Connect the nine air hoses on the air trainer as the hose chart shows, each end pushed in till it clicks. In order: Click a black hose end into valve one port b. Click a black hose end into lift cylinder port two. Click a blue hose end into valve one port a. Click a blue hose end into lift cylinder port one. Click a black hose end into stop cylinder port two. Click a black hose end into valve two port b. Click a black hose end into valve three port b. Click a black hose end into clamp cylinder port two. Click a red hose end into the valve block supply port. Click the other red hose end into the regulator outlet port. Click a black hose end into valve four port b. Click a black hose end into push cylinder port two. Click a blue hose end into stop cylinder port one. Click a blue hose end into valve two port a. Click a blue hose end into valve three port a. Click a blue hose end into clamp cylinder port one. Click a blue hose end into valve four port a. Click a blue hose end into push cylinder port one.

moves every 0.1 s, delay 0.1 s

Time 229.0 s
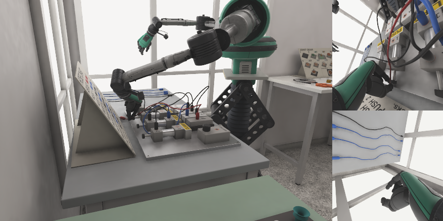C518 R462523652483566573435548441014t515526624i515568625m506544574r490540566l479539559e561476662 L463582484477596518447503415000t515464624i517449625m506456572r490460564l479460558e532506437

Lm500500497r500500497l501499497
Lm500500497r500500497
Lt501488497i502511496m500500497l500500498
Lt500492498i501507497m500500497r500500497l500500498
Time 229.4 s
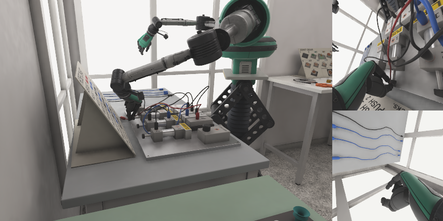C518 R462523652483566573435548441014t515526624i515568625m506544574r490540566l479539559e561476662 L463582484477596518447503415000t515463624i517451625m506456569r490460561l479460555e532506437

Lt500493499i501506498m500500497l500500498
L500499501t500492498i501507497r500499498
L500495501m500499499l500499499
L500490501r500498499
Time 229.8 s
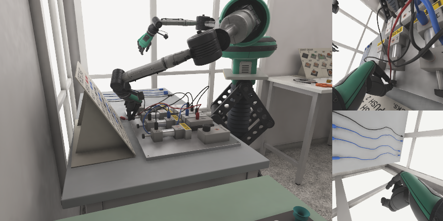C518 R462523652483566573435548441014t515526624i515568625m506544574r490540566l479539559e561476662 L463581484477596518447503415000t515462624i517448626m506456566r490459559l479459553e532506437

L500483501i502510497
L499476502
L497469501
L497464499
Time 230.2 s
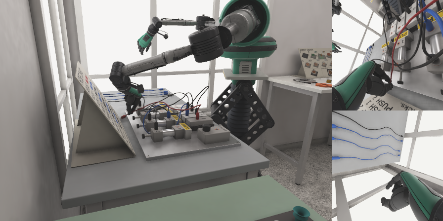C518 R462523652483566573435548441014t515526624i515568625m506544574r490540566l479539559e561476662 L463572485477596518447503415000t516462625i517449626m506455566r490458558l478459553e533502435

L497465498
L497471497
L498480498r500500501
L499487499
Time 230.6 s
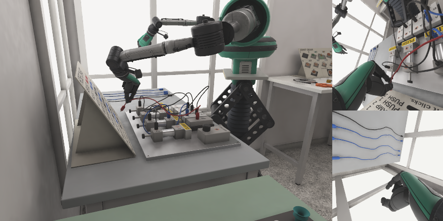C518 R462523652483566573435548441014t515526624i515568625m506544574r490540566l479539559e561476662 L462560484477596518447503415000t516462625i517449626m506455566r490458558l478459553e534499433

L499493500
L500496500
hold
hold
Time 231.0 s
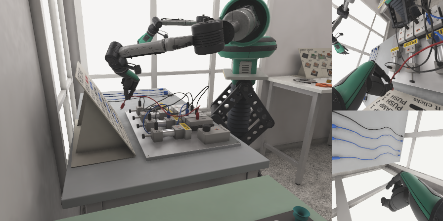C518 R462523652483566573435548441014t515526624i515568625m506544574r490540566l479539559e561476662 L461558484477596518447503415000t516462625i517449626m506455566r490458559l478459553e534498433

hold
hold
hold
L500500499
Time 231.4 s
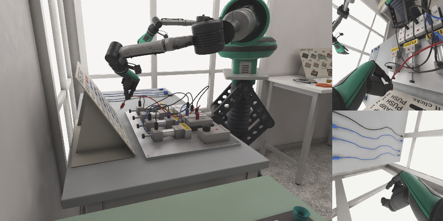C518 R462523652483566573435548441014t515526624i515568625m506544574r490540566l479539559e561476662 L461558484477596518447503415000t516462625i517449626m506455566r490458559l478459553e534498433

hold
hold
hold
L501493499497500501500
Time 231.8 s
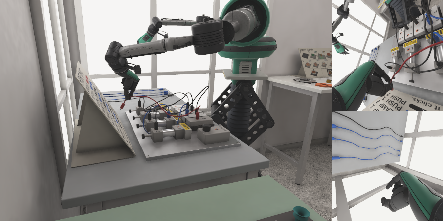C518 R462523652483566573435548441014t515526624i515568625m506544574r490540566l479539559e561476662 L461558483477596518447503415000t516462625i517449626m506455566r490458559l478459553e534498433

L501485496494500502500
L504477487490500503500
L507474477488499504500
L510474466487497506500
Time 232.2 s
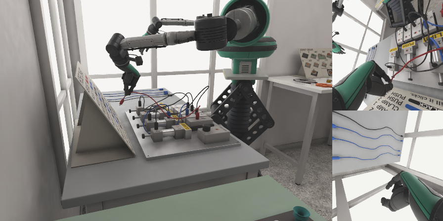C518 R462523652483566573435548441014t515526624i515568625m506544574r490540566l479539559e561476662 L463550478473596506448490415000t516462625i517449626m506455566r490458559l478459553e537494430

L512478458488496507500
L514483452491493508500
L515487450494491508500
L516490450496489508500
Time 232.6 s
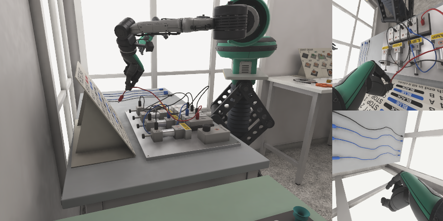C518 R462523652483566573435548441014t515526624i515568625m506544574r490540566l479539559e561476662 L468543458462592489458473413000t516462625i517449626m506455566r490458559l478459553e552486421

L516492450498488508500
L516495449500486508500
L517497449502484507500
L518499450504482507500e540487496
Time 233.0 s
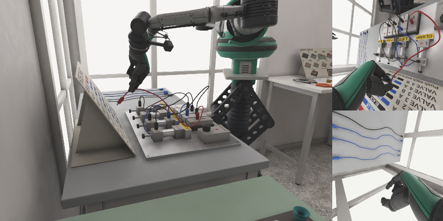C518 R462523652483566573435548441014t515526624i515568625m506544574r490540566l479539559e561476662 L474540437455587481479469407000t516462625i517449626m506455566r490458559l478459553e569479417

L519502449506480508500e538491498
L519506450507478508500t500492498
L520509451508477507500t500493498r499500499
L521514454510475506500
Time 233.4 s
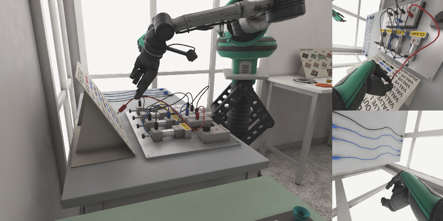C518 R462523652483566573435548441014t515526624i515568625m506544574r490540566l479539559e561476662 L482542416453585475512478403000t516462625i517449626m506455566r490458559l478459553e584475417

L521518457511474506500t500492498
L522525463511474505500
L523532469510476504500t500491497i501511496
L524540478508481503500t500490496i501513495m500500499r500499499l500500499e515513502
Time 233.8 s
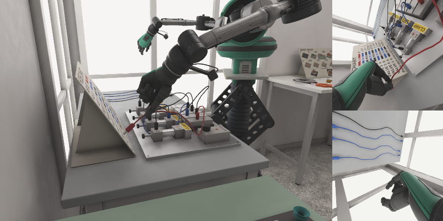C518 R462523652483566573435548441014t515526624i515568625m506544574r490540566l479539559e561476662 L491553400457586472548495412000t515462625i517449626m506455566r490458558l478459553e592476418

L523544487505488502500t501488496i502514495m500500498r500499498e511519501
L520543496t501487495i503515494
L517539501500499500500t501485495i503515494m500500498l500500499
L513532504
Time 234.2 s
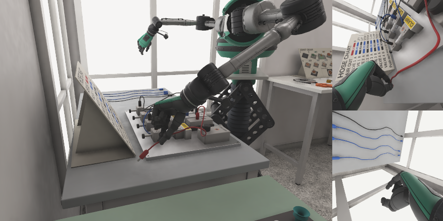C518 R462523652483566573435548441014t515526624i515568625m506544574r490540566l479539559e561476662 L500570397459587472557500418000t515463625i517451625m506455564r490457557l478459552e595483419

L510525504t501486496i502513495
L508519504t501487496i502512495
L506516504t500492498i501508497
L505513504m500500501r500500501l501500501
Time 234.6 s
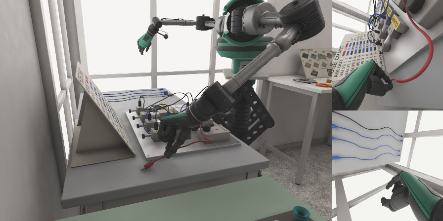C518 R462523652483566573435548441014t515526624i515568625m506544574r490540566l479539559e561476662 L503579399459586471557500418000t515463625i517451625m507455563r490457556l478459551e595487419

L504511503m500500502
L503507502
Lm500500502r500500501l501500501
hold
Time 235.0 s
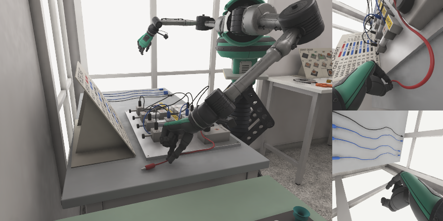C518 R462523652483566573435548441014t515526624i515568625m506544574r490540566l479539559e561476662 L504583400459586471557500418000t515463625i517451625m506455565r490457558l478459552e595488419

L500500500
hold
hold
hold
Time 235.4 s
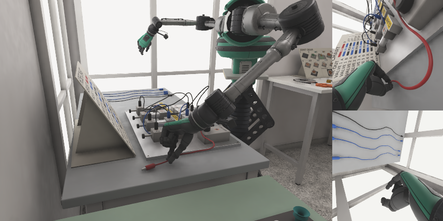C518 R462523652483566573435548441014t515526624i515568625m506544574r490540566l479539559e561476662 L504583400459587471557500418000t515463625i517451625m506455566r490457558l479459553e595488419

hold
hold
hold
Lt500494498i501505498m500501501r500501501l501501501
